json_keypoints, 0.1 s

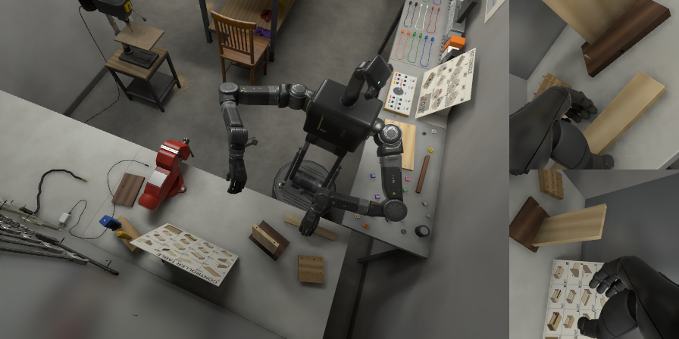R 539 -274 331, 50 -28 -82, 50 87 0, 44, tips 15 17 124, 21 76 125, 4 76 125, -13 77 121, -27 78 110. L 454 98 21, 1 12 -99, -100 6 0, 64, tips 15 -7 125, 21 -86 126, 4 -87 125, -12 -87 122, -27 -87 110. Base. Camera 830 13 1380, -35 -21 -91, -50 87 -1
{"right": {"points": [479.4, -240.2, 429.7, 523.4, -302.2, 331.5, 555.3, -246.3, 331.5], "thumb": [15.0, 17.0, 124.5], "index": [21.2, 76.3, 125.1], "middle": [4.0, 76.4, 124.9], "ring": [-12.6, 76.9, 121.4], "little": [-27.2, 78.5, 109.5]}, "left": {"points": [453.5, 83.6, 140.0, 412.4, 100.9, 20.9, 496.4, 96.0, 21.0], "thumb": [15.3, -7.3, 124.8], "index": [20.7, -86.3, 125.5], "middle": [4.1, -86.5, 125.5], "ring": [-12.5, -87.4, 121.7], "little": [-27.3, -87.0, 109.8]}, "base": [0.0, 0.0, 0.000]}

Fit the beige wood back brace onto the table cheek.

{"right": {"points": [479.2, -240.1, 429.8, 523.3, -302.1, 331.6, 555.0, -246.3, 331.7], "thumb": [14.8, 16.8, 124.4], "index": [21.2, 76.2, 125.0], "middle": [4.4, 76.5, 124.9], "ring": [-12.6, 77.6, 121.5], "little": [-27.2, 78.6, 109.5]}, "left": {"points": [453.4, 84.1, 132.1, 412.5, 101.3, 12.9, 496.6, 96.4, 13.1], "thumb": [15.2, -6.5, 125.0], "index": [20.7, -86.2, 125.7], "middle": [4.1, -86.7, 125.5], "ring": [-12.5, -87.8, 121.5], "little": [-28.0, -89.8, 108.9]}, "base": [-0.2, 0.0, 0.000]}
